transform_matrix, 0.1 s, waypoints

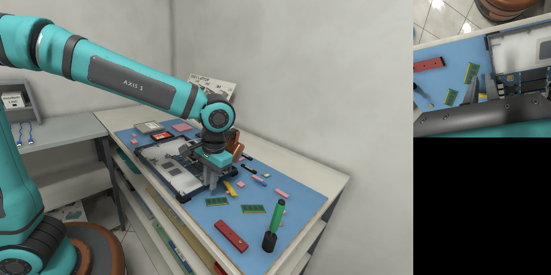R 572 -216 63, 0 1 -100, -21 98 1, 16. Camera 328 -593 431, 46 78 -43, 87 -49 5
matrix: -0.977 -0.213 -0.002 0.572 -0.213 0.977 0.006 -0.216 0.001 0.007 -1.000 0.063; gripper: 0.016

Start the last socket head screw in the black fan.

matrix: -0.658 -0.753 -0.001 0.568 -0.753 0.658 0.000 -0.262 0.001 0.001 -1.000 0.063
